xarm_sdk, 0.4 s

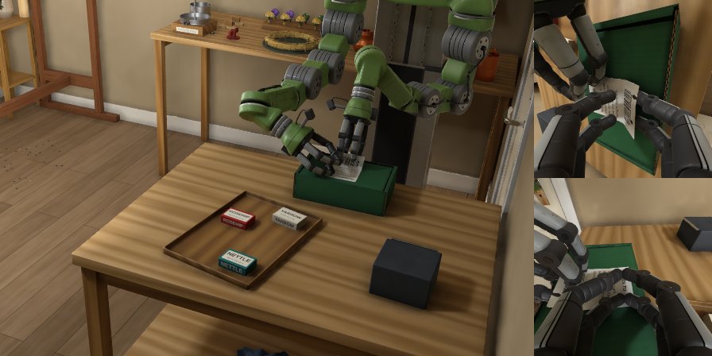R 695 -28 98, 4 89 -45, 100 -4 2, 0, tips 18 -7 146, 18 6 146, -18 8 145, -18 -5 145. L 619 -8 99, 51 0 -86, -86 0 -51, 20, tips 18 19 147, 18 -17 147, -18 -16 146, -18 19 146. Base. Camera 2108 322 808, -83 -31 -46, -37 93 5
right.set_servo_cartesian([695.3, -27.8, 97.8, 177.7, -63.4, 89.9])
right.set_gripper_position(0)
right.move_thumb(18.2, -6.9, 145.6)
right.move_index(18.4, 6.1, 146.3)
right.move_middle(-18.4, 8.2, 144.8)
right.move_ring(-18.4, -4.6, 145.1)
left.set_servo_cartesian([619.2, -8.3, 98.5, -149.4, 0.0, -90.0])
left.set_gripper_position(137)
left.move_thumb(18.2, 19.5, 146.6)
left.move_index(18.4, -16.8, 146.5)
left.move_middle(-18.4, -16.1, 146.2)
left.move_ring(-18.4, 19.0, 145.8)
base.move(0.0, 0.0, 0.0)

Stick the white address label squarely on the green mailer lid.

right.set_servo_cartesian([695.1, -26.7, 83.8, 179.9, -63.0, 88.2])
right.move_thumb(18.2, -4.3, 144.3)
right.move_index(18.4, 2.4, 144.8)
right.move_middle(-18.4, 5.4, 144.1)
right.move_ring(-18.4, -0.8, 144.5)
left.set_servo_cartesian([616.3, -9.1, 99.7, -155.9, 0.2, -90.4])
left.set_gripper_position(211)
left.move_thumb(18.2, 26.1, 145.6)
left.move_index(18.4, -15.8, 145.6)
left.move_middle(-18.4, -16.5, 145.3)
left.move_ring(-18.4, 25.1, 145.7)
base.move(0.1, -0.1, 0.0)
